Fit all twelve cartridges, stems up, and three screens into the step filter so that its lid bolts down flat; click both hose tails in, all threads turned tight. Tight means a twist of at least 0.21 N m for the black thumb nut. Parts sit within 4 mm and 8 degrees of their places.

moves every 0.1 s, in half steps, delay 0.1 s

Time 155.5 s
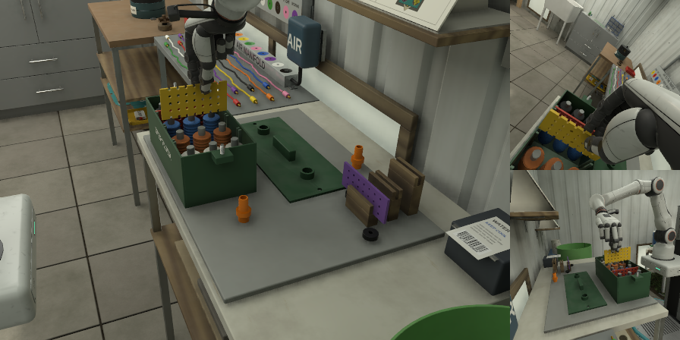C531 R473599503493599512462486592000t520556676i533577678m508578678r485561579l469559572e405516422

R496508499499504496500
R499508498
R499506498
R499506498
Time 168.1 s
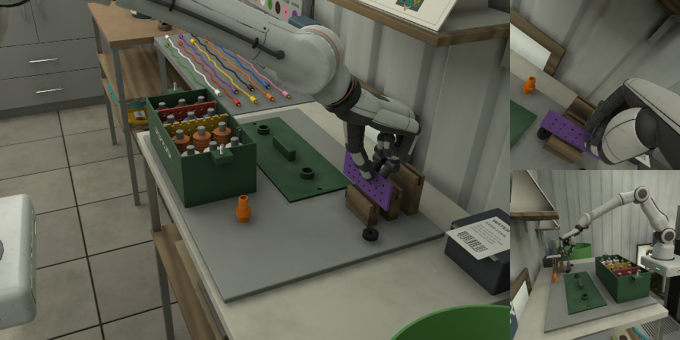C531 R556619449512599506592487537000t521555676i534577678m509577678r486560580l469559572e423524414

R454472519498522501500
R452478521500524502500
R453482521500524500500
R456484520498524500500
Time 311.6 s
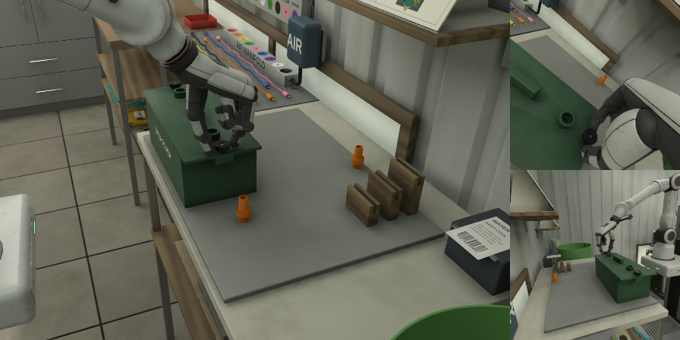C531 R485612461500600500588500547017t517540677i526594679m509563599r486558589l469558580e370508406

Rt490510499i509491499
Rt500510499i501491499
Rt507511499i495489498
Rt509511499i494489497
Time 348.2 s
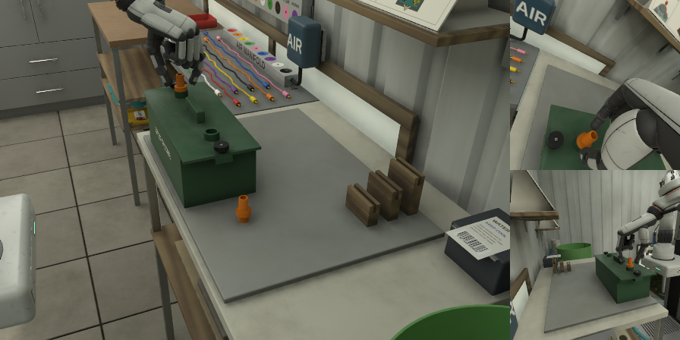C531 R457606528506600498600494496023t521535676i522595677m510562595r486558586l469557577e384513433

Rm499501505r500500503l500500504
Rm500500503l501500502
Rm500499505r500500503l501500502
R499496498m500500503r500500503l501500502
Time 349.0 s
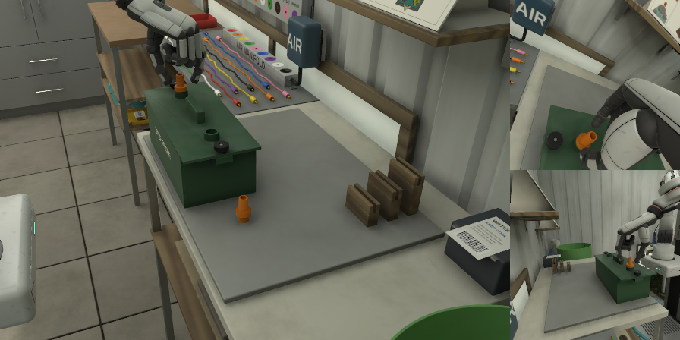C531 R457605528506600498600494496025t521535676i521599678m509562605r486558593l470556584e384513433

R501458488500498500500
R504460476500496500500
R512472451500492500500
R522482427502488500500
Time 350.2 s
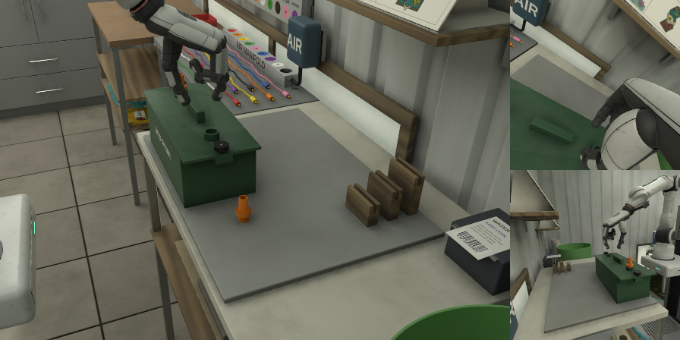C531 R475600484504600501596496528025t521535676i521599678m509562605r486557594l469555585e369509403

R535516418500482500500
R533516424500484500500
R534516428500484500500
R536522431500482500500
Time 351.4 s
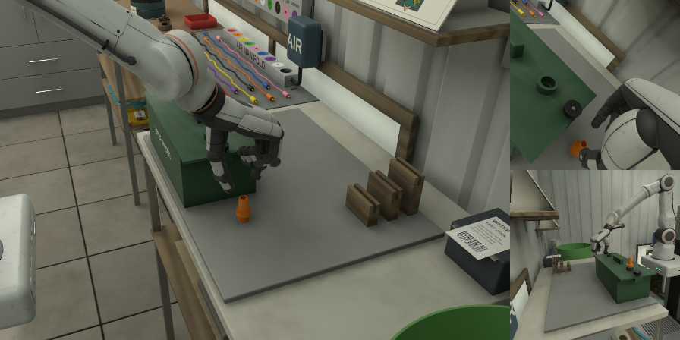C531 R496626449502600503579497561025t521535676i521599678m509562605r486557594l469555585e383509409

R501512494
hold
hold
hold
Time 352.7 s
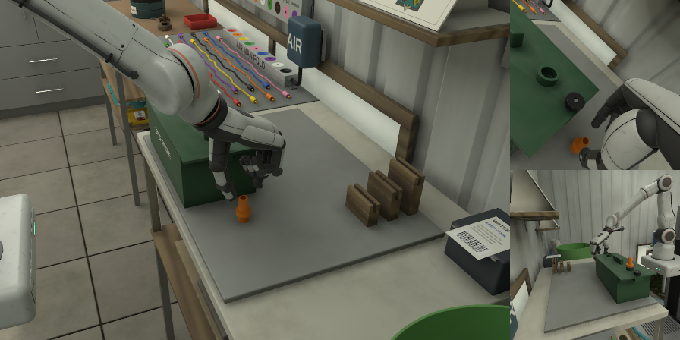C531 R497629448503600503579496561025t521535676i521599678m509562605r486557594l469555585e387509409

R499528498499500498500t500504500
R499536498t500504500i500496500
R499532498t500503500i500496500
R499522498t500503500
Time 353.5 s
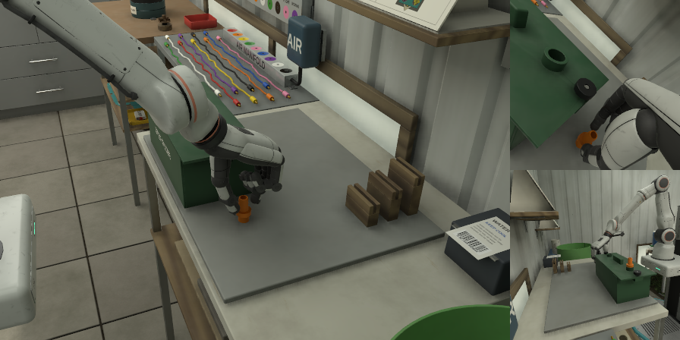C531 R497637448503600502579496561013t522542676i522592678m509562606r486557594l469555585e391510410

Rt500503500i500496500
Rt500503500i500496500
Rt499503500i500496500
Rt499504500i500496500
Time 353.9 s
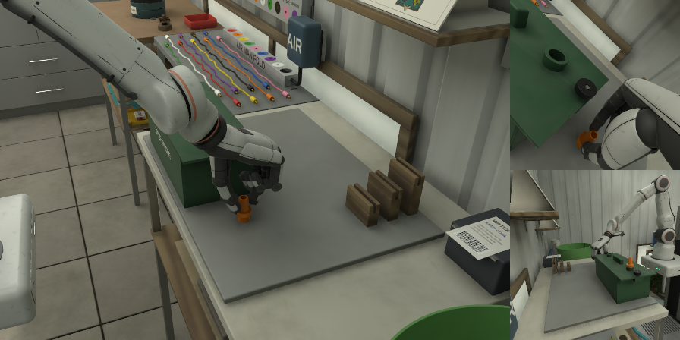C531 R497637448504600502579496561007t522546676i522587678m509562606r486557594l469555585e391510410

Rt500504500i501495500
Rt501502499i501497499m500500499r500500499
Rt501506498i501493498m500500496r500501496l501501497
Rt501510496i501490496m500499495r500500496l501501496
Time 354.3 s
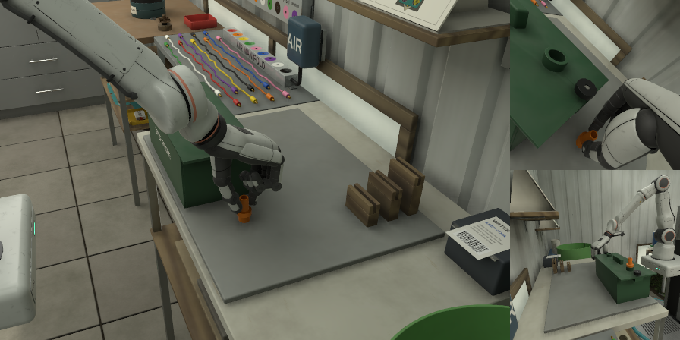C531 R497637448504600502579496561004t521548677i523584679m509562606r486557594l469555585e391510410

R500488500t501511497m500500495r500500496
R500472500t501511497i502490497m500500495r500500496l501501496
R500450502i502490497m500500496r500500496
R499434506t501512497m500500496r500501496l501501497
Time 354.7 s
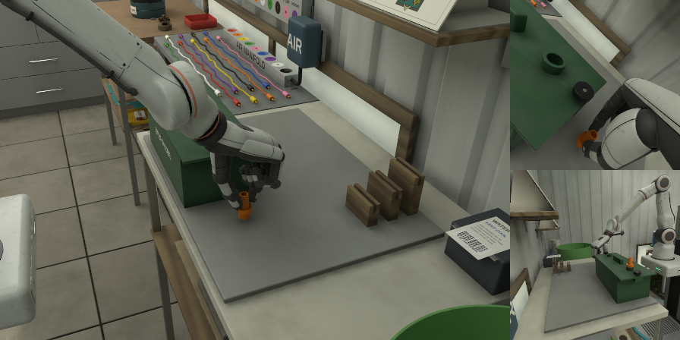C531 R497635448504600502579496561003t522548676i522583678m509562599r486557588l470556580e390510409

R501418511i501489497m500500496r500501496l500501497
R504404517m500500496r500501496l500501497
R500402525m500500496r499501496l500501497
R497402530m500500496l500501497
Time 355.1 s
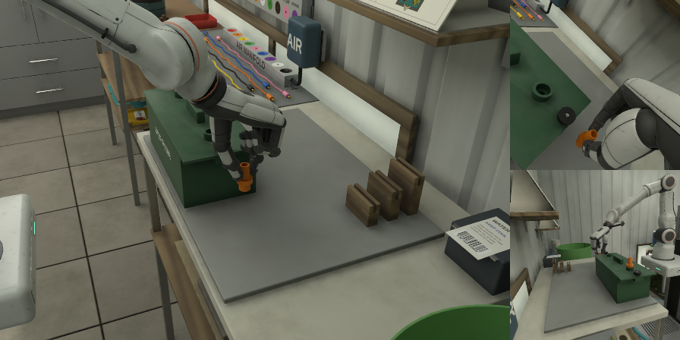C531 R497618451504600502579495561003t522549676i522583678m509563594r486558583l470558576e381509408

R489416534m500501496r499502498
R480432538
R466456547
R454474552r500502499l500500499
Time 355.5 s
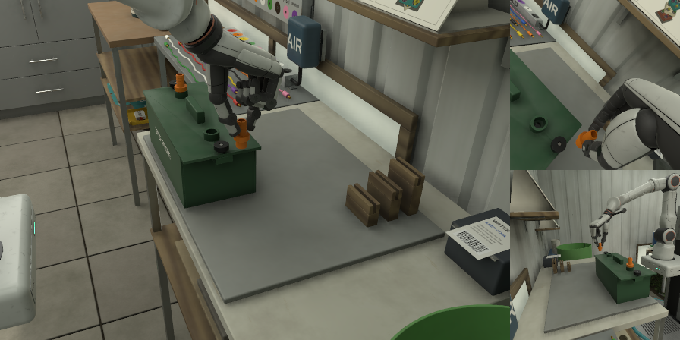C531 R495599458504600502579496561003t522549676i522583678m509564590r485560580l469559573e373508407

R445494556
R445508554
R456514545
R474512531
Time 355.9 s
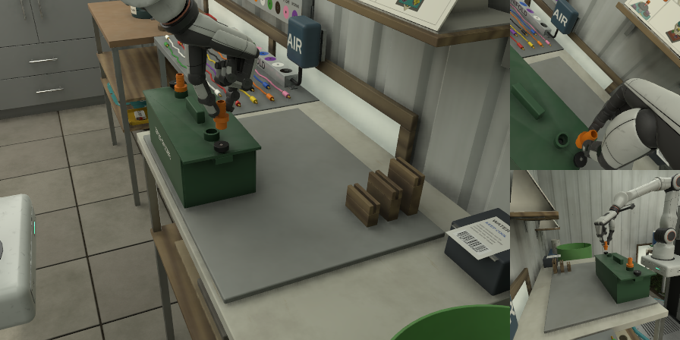C531 R484597470504600502579496561003t522549676i522583678m509564589r486561580l469559572e367509404

R487508517
R495504505
hold
hold
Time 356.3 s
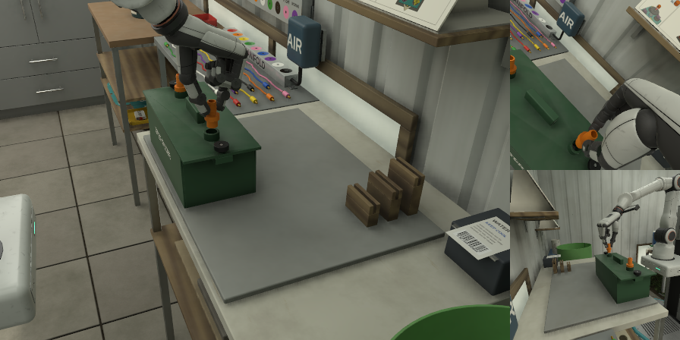C531 R480599475504600502579496561003t522549676i522583678m509564589r486561580l469559572e366509403

hold
R499502498
R497504497500500498500
R497506497501500496500
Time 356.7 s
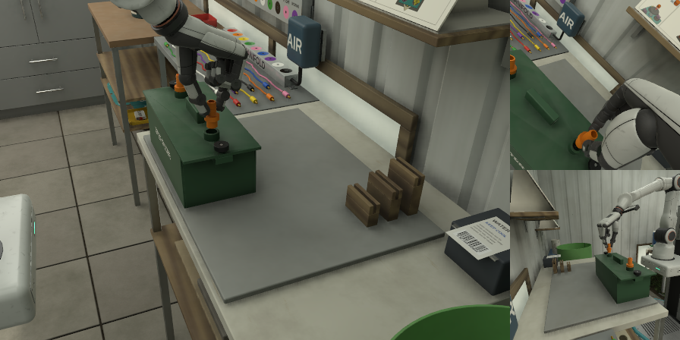C531 R480599475503600502579496561003t522549676i522583678m509564589r486561580l469559572e366509403

R497506497501500494500
R497508497
R499508498
R500508498
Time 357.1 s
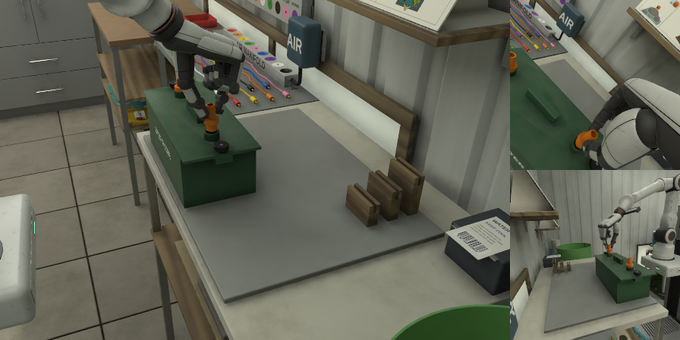C531 R480601474506600503579493561003t522549676i522583678m509564589r486561580l469559572e365509403

R500508498
R499508498
R498508500
R500508500
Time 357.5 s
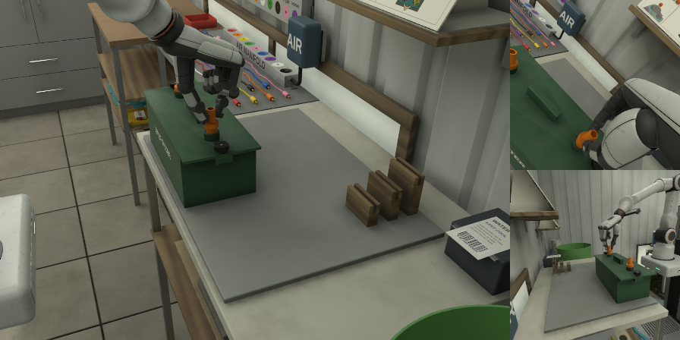C531 R480603474506600503579493561003t522549676i522583678m509564589r486561580l469559572e366509403

R500510498
R499510498
R499508498
hold
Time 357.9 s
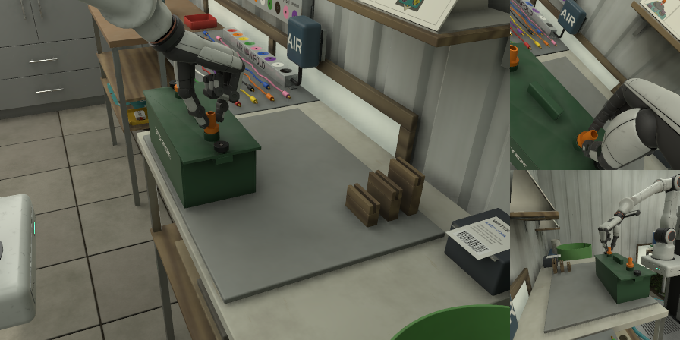C531 R480605474506600503579493561003t522549676i522583678m509564589r486561580l469559572e366509403

hold
R500510500
R498514500t502518494i503481493m500500501l501500501
R499520498t503525491i505475490
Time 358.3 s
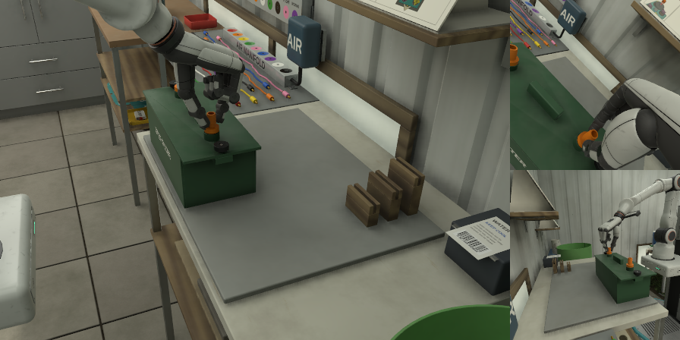C531 R480606474507600503579493561003t521549676i522583678m509564589r486561580l469559572e367509403

R499524498t503525491i505475490
R498528500i504475490m500500499
R496532499t502525491
R498536500
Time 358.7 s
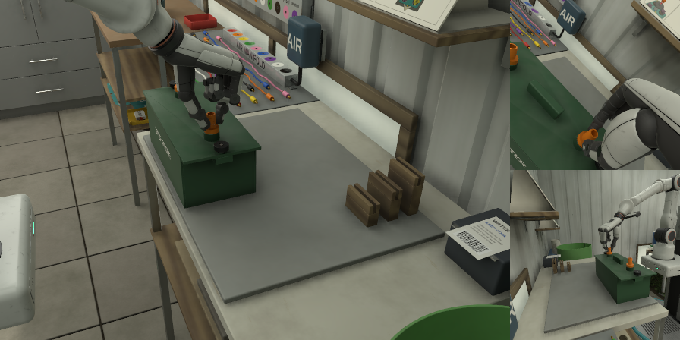C531 R480607474507600504579492561002t522550676i523582677m510564590r486561580l469559573e367509404

R498542500
R498544500
R496546499
hold
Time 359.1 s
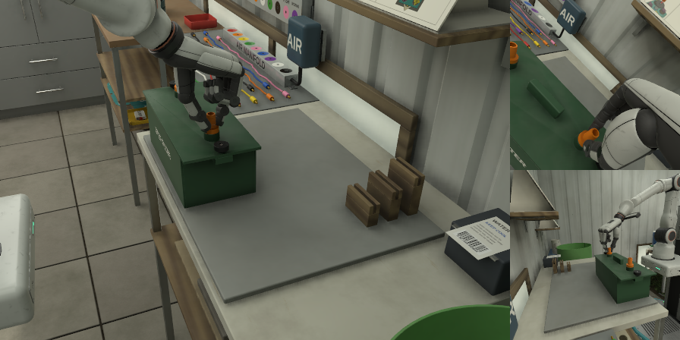C531 R480607474508600504579492561002t521550675i523582677m510564589r486561580l469559573e367509404

hold
R498534501
R498522501
R498510501
R498500500
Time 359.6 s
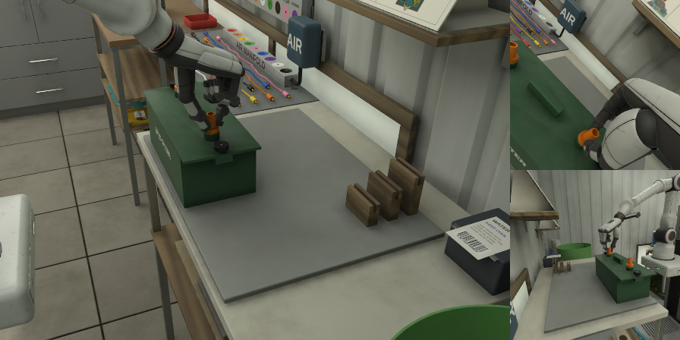C531 R480607474507600503579492561002t521550675i523582677m510564589r486561580l469559573e367509404

R498498500
hold
hold
R498494500
R498490500
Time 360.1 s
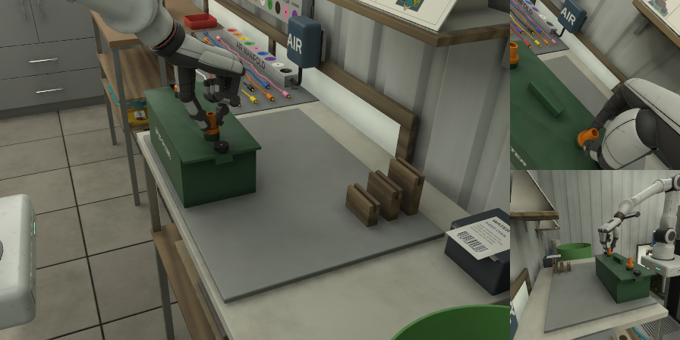C531 R480607474506600503579493561002t521550675i523582677m510564589r486561580l469559573e367509404

hold
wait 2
R499498498
hold
hold
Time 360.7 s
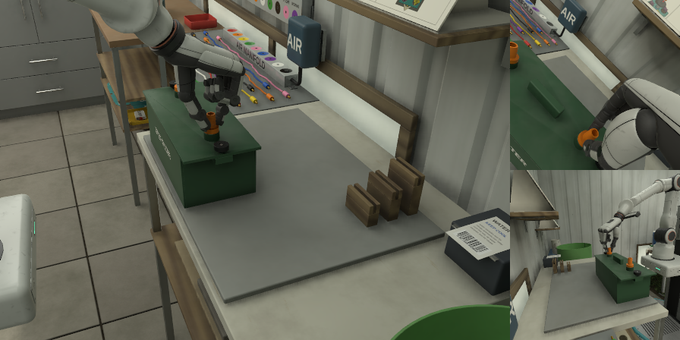C531 R480607474506600503579493561002t521550675i523582678m510564589r486561580l469559573e367509404

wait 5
Rt502517495i503482494
R498496500t501505499i501495499
R498494500t500499500i500501500
R498494500t500499500
Rt500498499i500501499
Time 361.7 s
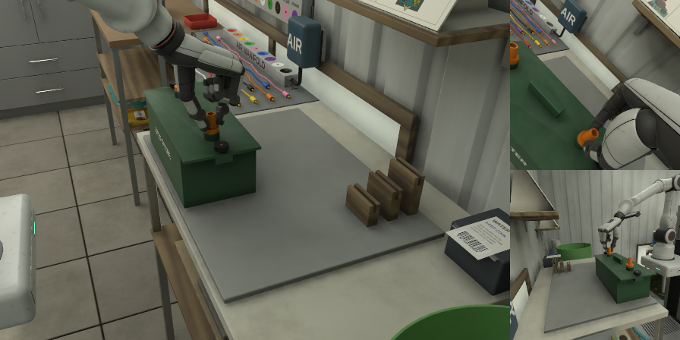C531 R480607474506600503579493561005t520548676i522585678m510564589r486561580l469559573e367509403

Ri500501499r501500500l499500500
Rt500494500i499506500m500500503r501499502l500499502
Rt501488501i499514500m500499507r501497505l501497504
Ri499512500m500496508r500495506l502497505
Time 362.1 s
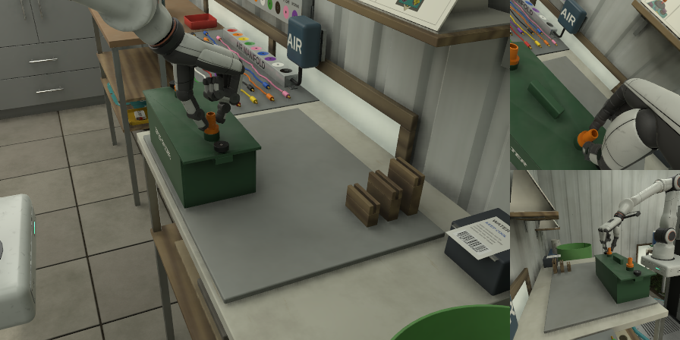C531 R480606474506600503579493561011t520544675i522589678m510563591r487561581l468558574e366509403

Ri500506500m499499509r499498508l501498507
Rm499501506l501499504
Rm499502505r499501505l500500503
Rm500500503r500500503l501500503
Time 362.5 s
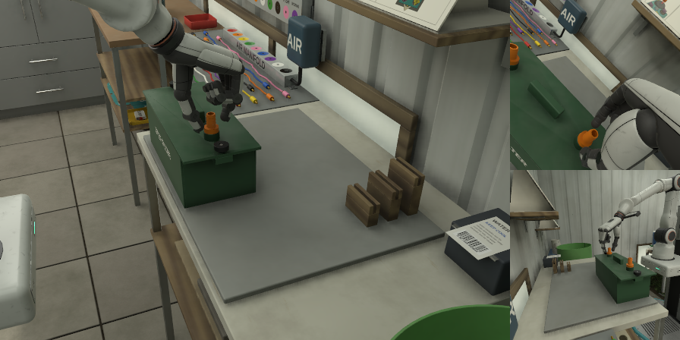C531 R480606474506600503579493561024t521535676i522599678m509562601r486558590l470555581e366509403

R500498500m500500503r500500503
R500496500m500500503r500499502l501500502
R500494498l500500502
R499490498l500500501
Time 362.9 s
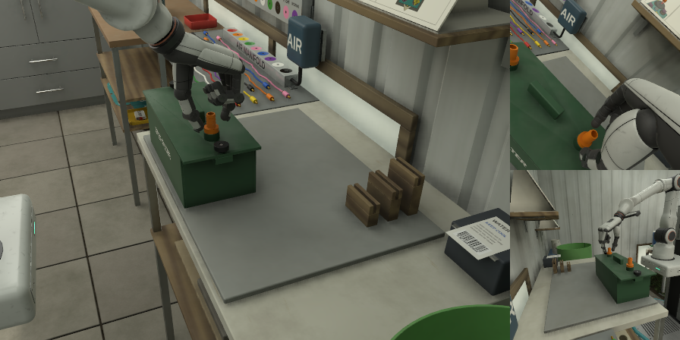C531 R480606475506600503579493561024t521535676i522599678m509562605r486557593l470555584e367509403

R499478498
R498462500
R497446497
R491434494
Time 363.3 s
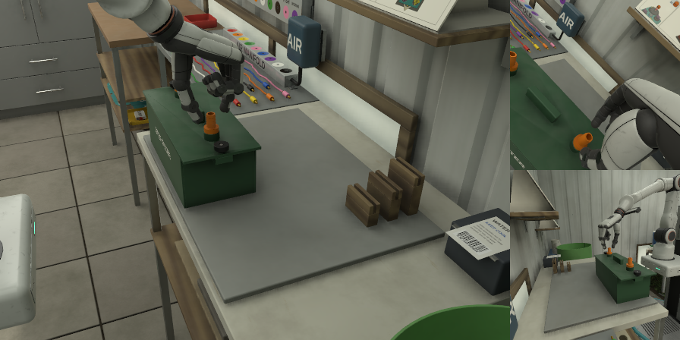C531 R479600474506600503579493561024t521535676i522599678m509562605r486557594l470555585e365509403

R478434488
R463440483
R448442477
R438442474
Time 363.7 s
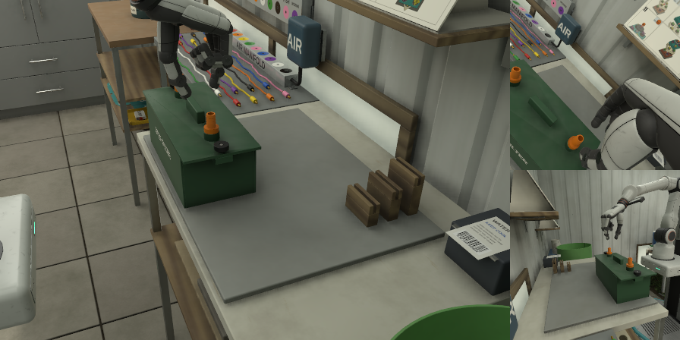C531 R473586472507600503579492561024t521535676i522599678m509562605r486557594l470555585e357510398

R438446474
R448452477
R461464482
R474478487
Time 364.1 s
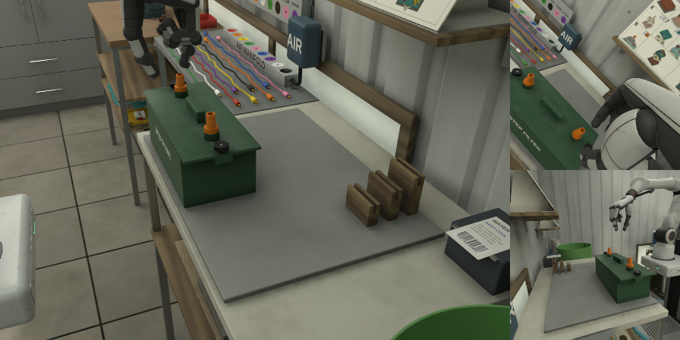C531 R461575467508600504579492561024t521535676i522599678m509562605r486557594l470555585e344515391

R489490493
hold
R500500500
hold
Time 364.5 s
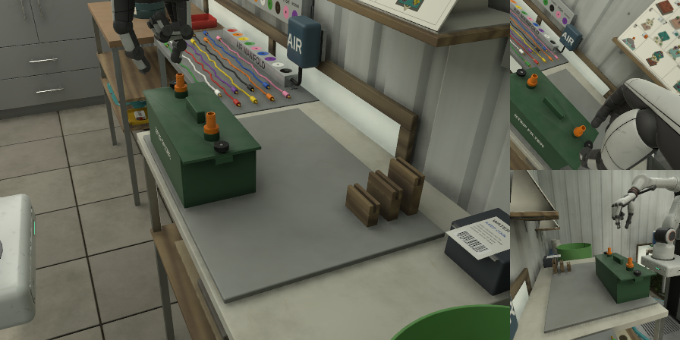C531 R459573466507600503579493561024t521535676i522599678m509562605r486557594l470555585e341516389

hold
hold
hold
hold
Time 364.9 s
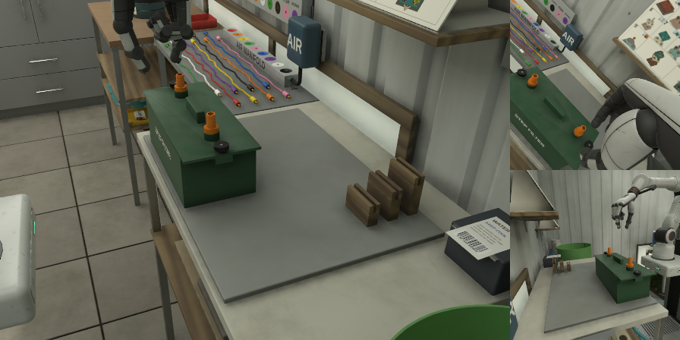C531 R458573466506600503579493561024t521535676i522599678m509562605r486557594l470555585e341516389

hold
hold
hold
hold
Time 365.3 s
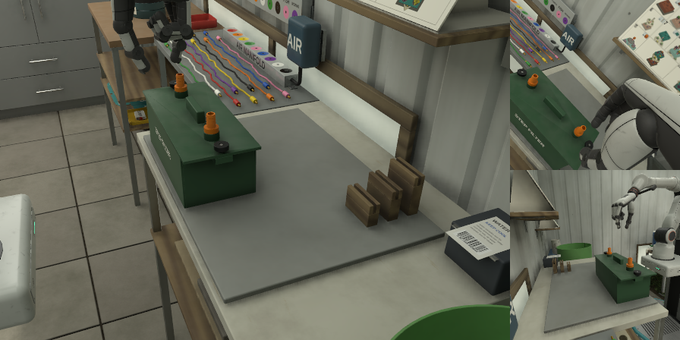C531 R458573466506600503579493561024t521535676i522599678m509562605r486557594l470555585e341516389

done
